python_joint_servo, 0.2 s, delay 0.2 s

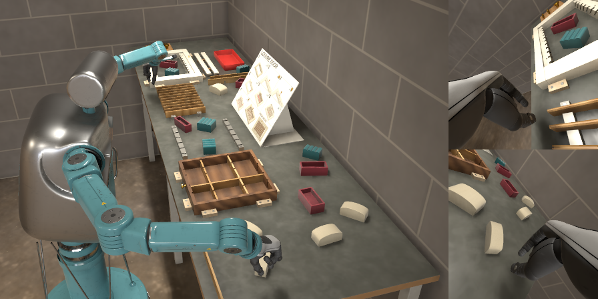R joints 113 76 -94 61 119 -63 -47, 573 -558 78, 7 4 -100, 90 44 8, 8, tips 15 30 125, 15 64 125, 7 44 74. L joints 94 89 -73 69 46 -101 93, 342 778 79, -4 7 -100, 50 -86 -8, 8, tips 15 -30 125, 15 -64 126, 6 -44 74. Torso joints 177. Base. Camera 319 -1410 978, 15 84 -52, 98 -18 -2
right.servo_j([1.966, 1.322, -1.647, 1.066, 2.080, -1.105, -0.817])
right.gripper.move(0.008)
right.move_thumb(0.015, 0.030, 0.125)
right.move_index(0.015, 0.064, 0.125)
right.move_middle(0.007, 0.044, 0.074)
left.servo_j([1.635, 1.561, -1.266, 1.196, 0.802, -1.759, 1.622])
left.gripper.move(0.008)
left.move_thumb(0.015, -0.030, 0.125)
left.move_index(0.015, -0.064, 0.126)
left.move_middle(0.006, -0.044, 0.074)
torso.move(0.177)
base.move(0.000, 0.000, 0.000)

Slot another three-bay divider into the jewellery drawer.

right.servo_j([1.965, 1.319, -1.648, 1.064, 2.080, -1.106, -0.817])
right.move_index(0.015, 0.063, 0.125)
right.move_middle(0.007, 0.044, 0.075)
left.servo_j([1.635, 1.559, -1.266, 1.193, 0.801, -1.759, 1.621])
left.gripper.move(0.009)
base.move(0.037, 0.101, -0.145)
